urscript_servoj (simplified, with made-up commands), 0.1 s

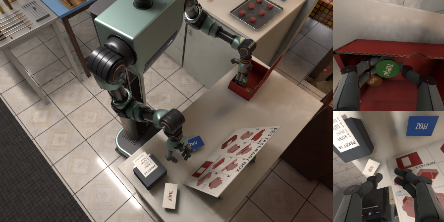R joints -7 -7 135 -14 -111 -69, 398 -252 1032, 29 -12 -95, 49 87 4, 25, tips 0 -22 146, 12 21 147, -12 21 147. L joints -8 35 100 35 -78 -91, 429 405 883, 21 -3 -98, 11 99 0, 38, tips 0 27 145, 12 -27 146, -12 -28 147. Torso joints 851. Base. Camera 524 -567 2024, -27 41 -87, 83 56 1
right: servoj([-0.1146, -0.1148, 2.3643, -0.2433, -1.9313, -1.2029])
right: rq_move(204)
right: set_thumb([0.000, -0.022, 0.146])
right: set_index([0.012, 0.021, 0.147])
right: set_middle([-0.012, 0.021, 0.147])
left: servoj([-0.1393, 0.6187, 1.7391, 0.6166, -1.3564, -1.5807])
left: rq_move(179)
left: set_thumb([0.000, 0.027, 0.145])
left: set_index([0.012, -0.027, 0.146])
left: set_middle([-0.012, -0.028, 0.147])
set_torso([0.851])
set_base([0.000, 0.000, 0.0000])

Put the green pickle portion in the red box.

left: servoj([-0.1353, 0.5981, 1.7133, 0.5981, -1.3388, -1.5977])
left: rq_move(208)
left: set_thumb([0.000, 0.014, 0.142])
left: set_index([0.012, -0.017, 0.144])
left: set_middle([-0.012, -0.017, 0.144])
set_base([0.000, 0.000, 0.0001])
